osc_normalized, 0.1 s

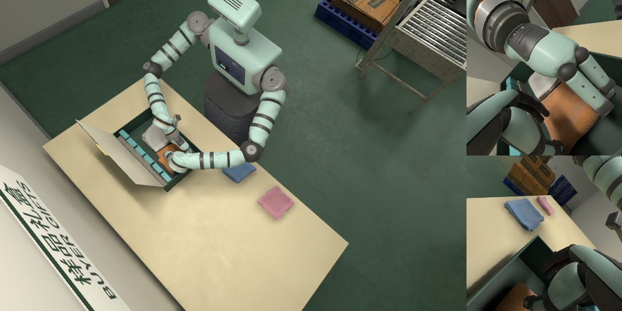R 481 85 79, 0 3 -100, -1 100 3, 40, tips 13 13 105, 18 65 106, 3 65 105. L 559 86 79, 0 3 -100, 0 100 3, 40, tips 12 -13 105, 17 -66 105, 3 -66 105. Base. Camera 771 563 1257, -34 -23 -91, -69 72 7

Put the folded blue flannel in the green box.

[-0.004, -0.010, 0.031, -0.012, 0.010, 0.000, 0.03, 0.001, 0.009, 0.003, 0.000, 0.000, 0.000, 0.000, 0.000, 0.000, 0.002, 0.013, 0.035, -0.020, -0.001, 0.000, 0.03, 0.006, -0.007, 0.000, 0.000, 0.000, 0.000, 0.000, 0.007, 0.000, 0.000, 0.000, 0.000]
